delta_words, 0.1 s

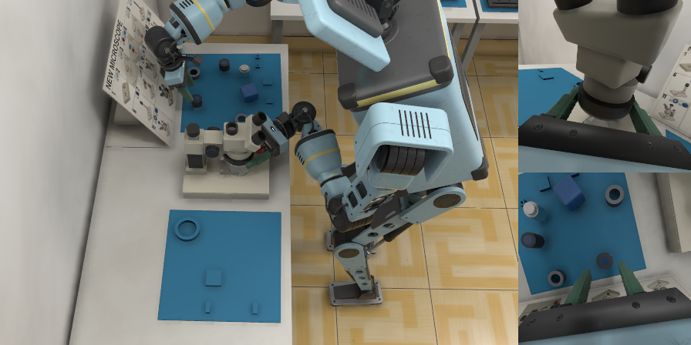R -197 1501 1275, 31 95 -1, -2 0 -100, 49. L -41 1477 1034, -83 6 -55, -55 -1 84, 85. Base. Camera 1585, 1 84 55, 100 -1 0

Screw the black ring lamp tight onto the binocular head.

R left 1 L left 3 down 1 near 1 ccw 1 close 4 B500500500
